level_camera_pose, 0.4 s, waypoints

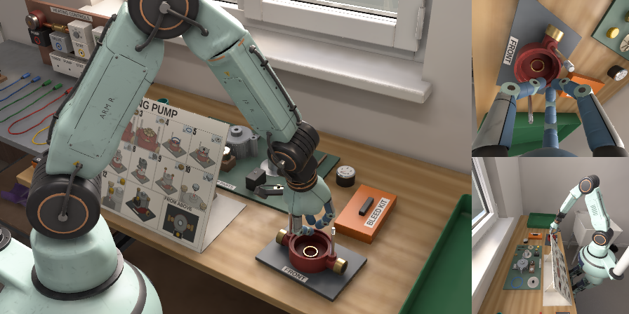R 108 832 878, 18 96 21, 62 -28 73, 8, tips 0 -17 146, 9 5 147, -8 5 147. Base. Camera 936, -4 59 80, 100 7 0
R527708470518596521562472573008t500500500i500500500m500500500 B500500500

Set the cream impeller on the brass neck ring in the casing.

R527697482518596521561472574027t500495500i510506500m489506499
